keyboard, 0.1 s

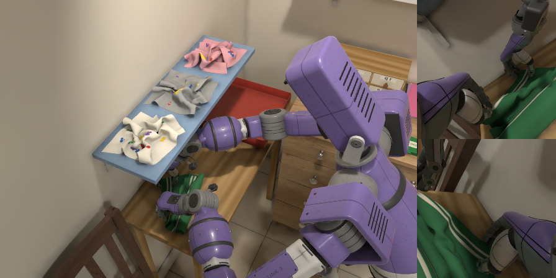R -204 1153 847, 0 100 -1, -99 -1 -14, 36, tips 15 21 124, 21 72 125, 4 72 125, -13 73 121. L -174 1099 689, -18 98 9, 87 20 -45, 0, tips 16 -46 122, 21 -57 125, 4 -54 124, -12 -51 122. Base. Camera 1168, -3 73 68, 100 4 0

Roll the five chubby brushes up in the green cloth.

R> d1 f1 x3 thumb 0 2 0 index 0 -2 0 middle 0 -2 0 ring 0 -2 0
